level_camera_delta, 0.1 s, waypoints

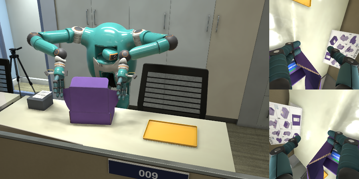R -423 565 1205, 2 78 -62, -4 62 78, 74, tips 0 -46 145, 12 45 147, -12 45 147. L -71 564 1185, -9 78 -61, -13 -62 -77, 74, tips 0 46 145, 12 -45 147, -12 -45 146. Base. Camera 762, 1 41 91, 100 -2 0

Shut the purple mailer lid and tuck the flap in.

R514502508500503499499t500500500i500500500m500499500 L488501510500497501499t500500500i500500500 B500500500
